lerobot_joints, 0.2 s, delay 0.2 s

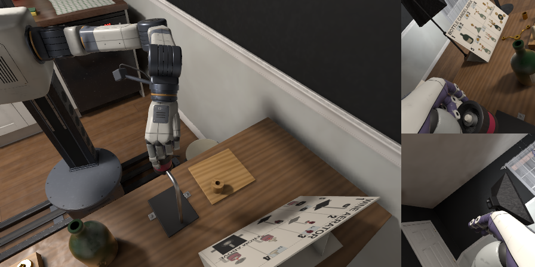R joints 83 16 -50 125 11 -70 129, 469 90 612, 35 94 5, 84 -33 43, 96, tips 15 -12 123, 21 106 124, 4 106 125, -13 107 122, -28 104 102. L joints 110 71 -95 78 102 -69 -13, 590 476 311, -1 0 -100, -94 34 1, 44, tips 15 -6 124, 15 -87 126, 6 -43 73, -10 -40 64, -22 -40 57. Torso joints 644. Camera 962 463 780, -64 21 -74, 29 96 2
{"right_j1.pos": 82.8, "right_j2.pos": 16.5, "right_j3.pos": -49.8, "right_j4.pos": 125.1, "right_j5.pos": 10.7, "right_j6.pos": -69.6, "right_j7.pos": 129.2, "right_grip.pos": 100, "right_thumb_x.pos": 14.9, "right_thumb_y.pos": -12.0, "right_thumb_z.pos": 123.1, "right_index_x.pos": 21.1, "right_index_y.pos": 105.6, "right_index_z.pos": 124.2, "right_middle_x.pos": 3.9, "right_middle_y.pos": 106.3, "right_middle_z.pos": 125.3, "right_ring_x.pos": -12.6, "right_ring_y.pos": 106.7, "right_ring_z.pos": 121.6, "right_little_x.pos": -28.1, "right_little_y.pos": 104.4, "right_little_z.pos": 102.2, "left_j1.pos": 109.9, "left_j2.pos": 71.5, "left_j3.pos": -95.4, "left_j4.pos": 78.1, "left_j5.pos": 101.7, "left_j6.pos": -69.0, "left_j7.pos": -13.3, "left_grip.pos": 46, "left_thumb_x.pos": 14.9, "left_thumb_y.pos": -6.2, "left_thumb_z.pos": 124.1, "left_index_x.pos": 15.0, "left_index_y.pos": -87.2, "left_index_z.pos": 125.5, "left_middle_x.pos": 6.2, "left_middle_y.pos": -43.5, "left_middle_z.pos": 72.8, "left_ring_x.pos": -10.1, "left_ring_y.pos": -40.0, "left_ring_z.pos": 64.0, "left_little_x.pos": -21.7, "left_little_y.pos": -40.2, "left_little_z.pos": 57.1, "t1.pos": 644.5}

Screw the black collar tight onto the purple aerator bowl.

{"right_j1.pos": 82.5, "right_j2.pos": 16.6, "right_j3.pos": -49.9, "right_j4.pos": 125.3, "right_j5.pos": 10.4, "right_j6.pos": -69.5, "right_j7.pos": 129.3, "right_grip.pos": 100, "right_thumb_x.pos": 14.9, "right_thumb_y.pos": -12.0, "right_thumb_z.pos": 123.1, "right_index_x.pos": 21.1, "right_index_y.pos": 105.6, "right_index_z.pos": 124.3, "right_middle_x.pos": 3.9, "right_middle_y.pos": 106.3, "right_middle_z.pos": 125.3, "right_ring_x.pos": -12.6, "right_ring_y.pos": 106.7, "right_ring_z.pos": 121.6, "right_little_x.pos": -28.1, "right_little_y.pos": 104.4, "right_little_z.pos": 102.2, "left_j1.pos": 114.7, "left_j2.pos": 69.8, "left_j3.pos": -101.4, "left_j4.pos": 91.3, "left_j5.pos": 71.4, "left_j6.pos": -77.0, "left_j7.pos": 48.6, "left_grip.pos": 45, "left_thumb_x.pos": 15.1, "left_thumb_y.pos": -7.0, "left_thumb_z.pos": 124.2, "left_index_x.pos": 15.0, "left_index_y.pos": -87.0, "left_index_z.pos": 125.5, "left_middle_x.pos": 6.2, "left_middle_y.pos": -43.5, "left_middle_z.pos": 74.2, "left_ring_x.pos": -10.0, "left_ring_y.pos": -40.1, "left_ring_z.pos": 65.9, "left_little_x.pos": -21.8, "left_little_y.pos": -40.2, "left_little_z.pos": 58.8, "t1.pos": 646.3}
